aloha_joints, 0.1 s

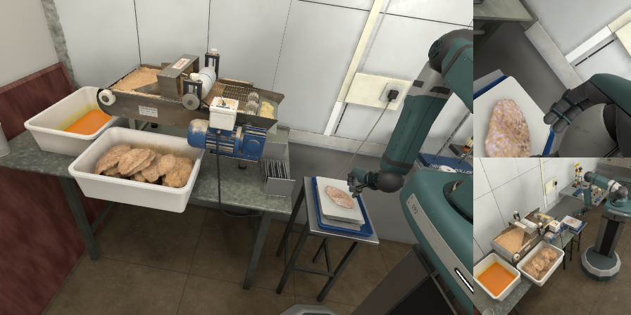R joints 101 73 121 -62 -11, -15 -432 825, -15 -18 -97, -4 -98 19, 41, tips 15 19 125, 21 74 125, 4 74 126. Torso joints 815. Base. Camera 513 283 1465, -7 -79 -60, -99 0 12
[1.762, 1.277, 2.107, -1.090, -0.186, 0.42, 0.015, 0.019, 0.125, 0.021, 0.074, 0.125, 0.004, 0.074, 0.126, 0.815, 0.000, 0.000, 0.000]

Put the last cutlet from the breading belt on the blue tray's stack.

[1.734, 1.073, 2.180, -0.775, -0.357, 0.42, 0.015, 0.019, 0.124, 0.021, 0.075, 0.126, 0.004, 0.074, 0.126, 0.815, 0.000, 0.000, 0.000]
